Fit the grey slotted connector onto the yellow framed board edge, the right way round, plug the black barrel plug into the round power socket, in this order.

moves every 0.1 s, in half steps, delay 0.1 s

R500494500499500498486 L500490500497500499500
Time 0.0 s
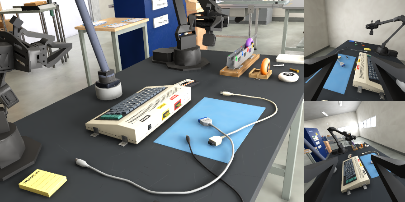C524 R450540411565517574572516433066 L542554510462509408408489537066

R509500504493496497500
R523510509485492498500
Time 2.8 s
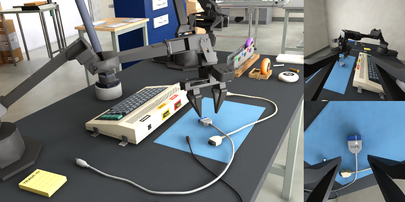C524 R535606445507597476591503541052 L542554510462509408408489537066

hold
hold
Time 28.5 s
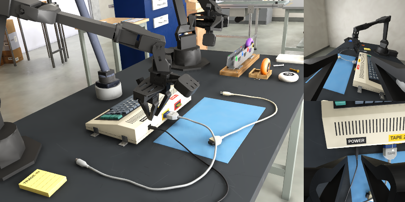C524 R495598433492599507555498583027 L542554510462509408408490537066

R429426467494506435500
R437438471496504441500
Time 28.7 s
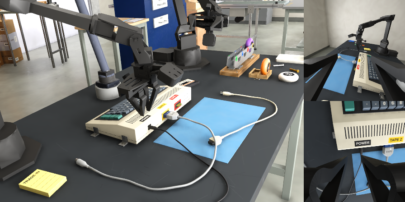C524 R489593430507600506555491583027 L542554510462509408408490537066

R453450478497504454500
R468458483498502466500
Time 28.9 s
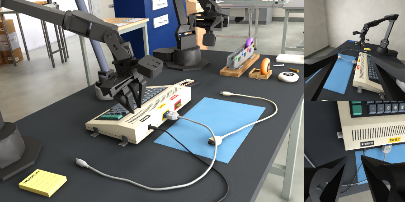C524 R484589428522597504555484582027 L542554510462509408408490537066

R481468488
hold
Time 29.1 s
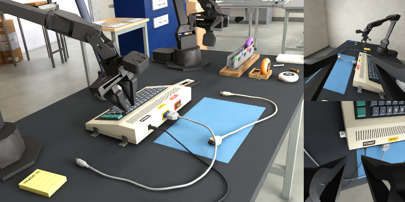C524 R481587426531595503554480582027 L542554510462509408408490537066

hold
hold
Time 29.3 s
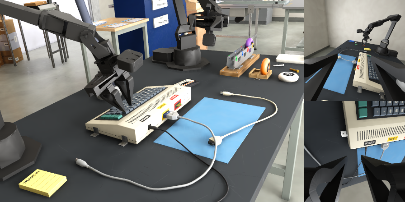C524 R479587426533594503553479582027 L542554510462509408408490537066

hold
hold
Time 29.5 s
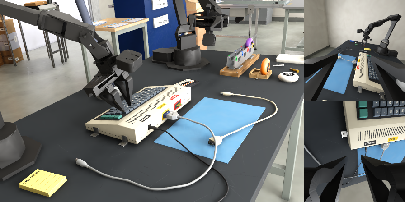C524 R479587426533594503553479582027 L542554510462509408408490537066

hold
hold
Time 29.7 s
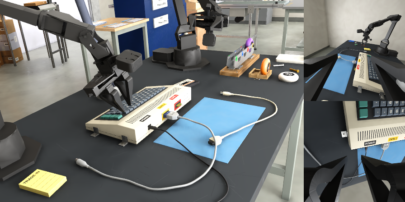C524 R479587426533594503553479582027 L542554510462509408408490537066

hold
hold
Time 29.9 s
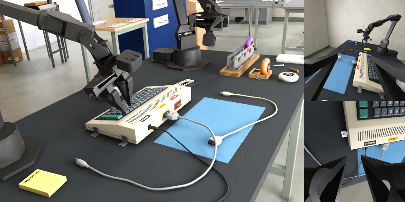C524 R479587426533594503553479582027 L542554510462509408408490537066

hold
hold
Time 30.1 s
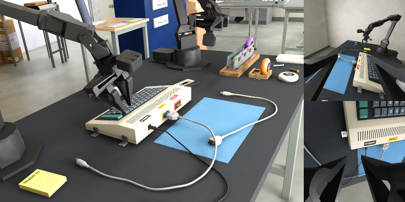C524 R479587426533594503553479582027 L542554510462509408408490537066

done
